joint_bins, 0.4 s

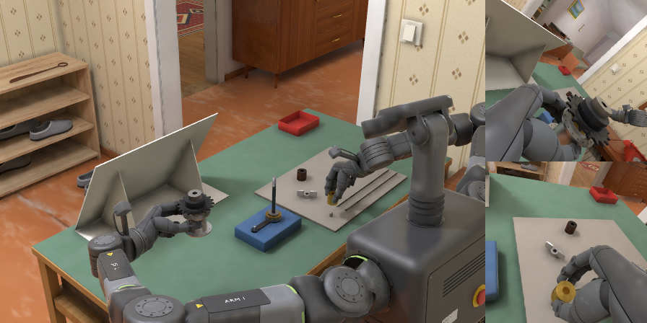R joints 120 64 -116 132 55 -73 111, 461 -241 80, 14 24 -96, 86 -52 0, 22, tips 15 28 124, 24 64 125, 6 66 126, -10 41 59, -22 40 53. L joints 123 72 -127 93 6 60 165, 452 240 223, -42 -89 -15, -90 43 0, 34, tips 15 -22 124, 23 -71 125, 5 -71 125, -10 -43 56, -22 -42 51. Torso joints 222. Base. Camera -465 872 991, 67 -56 -49, -65 -76 0

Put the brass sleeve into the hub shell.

163 123 152 115 184 105 98 18 128 128 128 128 128 128 128 128 128 127 129 127 128 129 126 127 128 128 128 128 128 128 50 128 128 128 128 128 128 128 128 128 128 128 128 128 128 128 128 128 128 128
